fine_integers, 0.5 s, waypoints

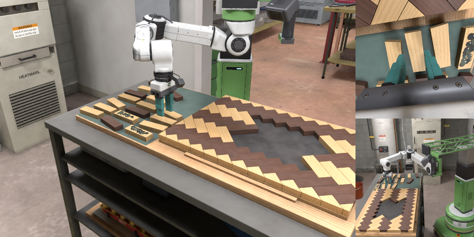R 723 -255 79, 0 0 -100, 88 -47 0, 41. Base. Camera 1833 -21 618, -88 -15 -45, -16 99 -2
72299,-25496,7936,-26893,-16203,-75,4134,0,0,0

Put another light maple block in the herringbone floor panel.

72200,-26162,7521,-26930,-16153,-50,4134,1,-2,-7
